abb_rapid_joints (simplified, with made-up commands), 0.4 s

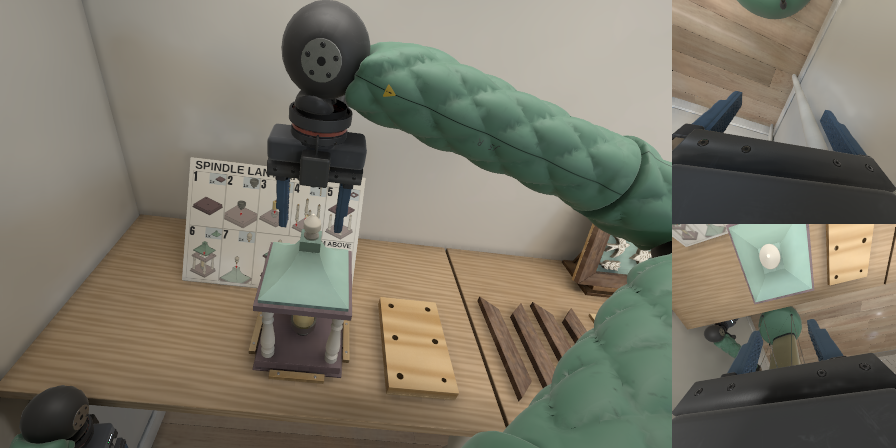R joints 104 62 -74 135 -65 105 -94, 488 -248 1249, 1 0 -100, -16 -99 0, 63. L joints -15 0 -12 130 -4 -115 10, 428 150 678, 0 0 -100, 0 100 0, 110. Torso joints 693. Camera 108 -199 1528, 79 -17 -59, -13 -98 12
T_ROB_R: MoveAbsJ [103.7,62.1,-73.9,135.5,-65.5,104.8,-93.6], v10, fine, tool0;
T_ROB_R: g_MoveTo 63.3;
T_ROB_L: MoveAbsJ [-15.2,-0.2,-11.6,129.8,-3.6,-114.7,9.6], v10, fine, tool0;
T_ROB_L: g_MoveTo 110.0;
Set_torso [692.6];

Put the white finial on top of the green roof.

T_ROB_R: MoveAbsJ [104.5,62.4,-74.4,136.6,-64.6,104.2,-92.7], v30, fine, tool0;
T_ROB_L: MoveAbsJ [-15.2,-0.2,-11.5,129.7,-3.6,-114.6,9.6], v10, fine, tool0;
Set_torso [693.5];
